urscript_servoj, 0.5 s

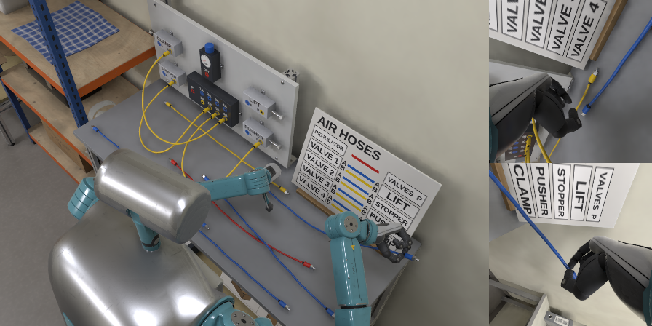R joints 57 37 -44 106 -5 -103 6, 578 -367 212, 6 -80 -60, 100 4 6, 0, tips 18 37 106, 19 54 108, 6 45 62. L joints 47 8 -45 85 -13 -92 29, 591 155 53, 6 47 -88, -100 0 -7, 6, tips 17 -32 106, 18 -62 108, 7 -43 74. Torso joints 301. Base. Camera -156 -495 1337, 45 45 -77, 70 -71 0
servoj([0.9972, 0.6386, -0.7604, 1.8427, -0.0832, -1.8005, 0.1013]) # right
rq_move(255) # right
set_thumb([0.018, 0.037, 0.106]) # right
set_index([0.019, 0.054, 0.108]) # right
set_middle([0.006, 0.045, 0.062]) # right
servoj([0.8217, 0.1385, -0.7823, 1.4884, -0.2291, -1.6073, 0.5016]) # left
rq_move(240) # left
set_thumb([0.017, -0.032, 0.106]) # left
set_index([0.018, -0.062, 0.108]) # left
set_middle([0.007, -0.043, 0.074]) # left
set_torso([0.301])
set_base([0.000, 0.000, 0.0000])

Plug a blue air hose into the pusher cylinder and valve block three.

servoj([0.9991, 0.6388, -0.7593, 1.8447, -0.0819, -1.8029, 0.0997]) # right
set_thumb([0.019, 0.042, 0.104]) # right
set_index([0.020, 0.049, 0.105]) # right
servoj([0.8043, 0.1532, -0.8233, 1.3764, -0.2217, -1.4481, 0.5336]) # left
rq_move(239) # left
set_index([0.017, -0.062, 0.108]) # left
set_middle([0.007, -0.043, 0.075]) # left
set_torso([0.300])
